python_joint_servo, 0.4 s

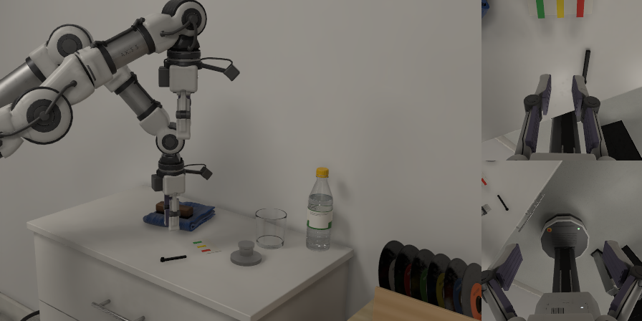R joints 121 -22 3 12 -116 24, 633 8 384, 0 0 -100, 0 -100 0, 96. L joints 133 7 92 -8 -40 19, 596 297 82, 0 0 -100, 32 -95 0, 27. Torso joints 620. Camera 655 -1179 672, 7 96 -28, 100 -7 2
right.servo_j([2.109, -0.380, 0.050, 0.210, -2.017, 0.422])
right.gripper.move(0.096)
left.servo_j([2.314, 0.118, 1.611, -0.133, -0.698, 0.340])
left.gripper.move(0.027)
torso.move(0.620)

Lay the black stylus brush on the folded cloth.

right.servo_j([2.111, -0.381, 0.053, 0.211, -2.016, 0.423])
left.servo_j([2.264, 0.020, 1.599, -0.014, -0.664, 0.335])
